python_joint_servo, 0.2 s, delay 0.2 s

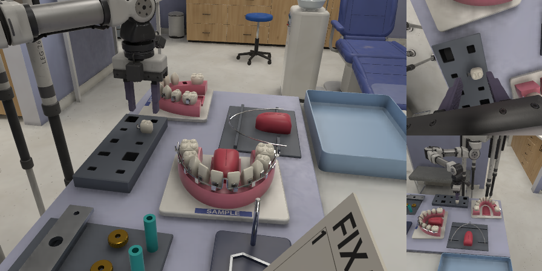R joints 53 91 -86 124 -87 92 -40, 636 61 93, -1 0 -100, 94 35 0, 47. Torso joints 630. Base. Camera 1114 -470 414, -44 75 -49, 86 51 1
arm.servo_j([0.926, 1.593, -1.509, 2.157, -1.513, 1.609, -0.694])
arm.gripper.move(0.047)
torso.move(0.630)
base.move(0.000, 0.000, 0.000)

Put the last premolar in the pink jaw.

arm.servo_j([0.936, 1.591, -1.520, 2.155, -1.527, 1.605, -0.718])
